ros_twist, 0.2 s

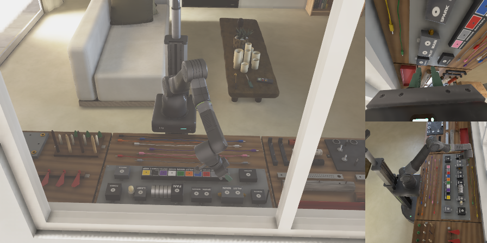R 636 282 188, -17 51 -84, -95 -31 0, 24. Base. Camera 1779 117 1422, -78 -3 -63, -4 100 0

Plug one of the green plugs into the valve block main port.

twist: {linear: {x: 0.074, y: 0.079, z: -0.132}, angular: {x: 0.36, y: 0.08, z: -0.61}}
gripper: {position: 0.024}
cmd_vel: {linear: {x: 0.000, y: 0.000}, angular: {z: 0.00}}
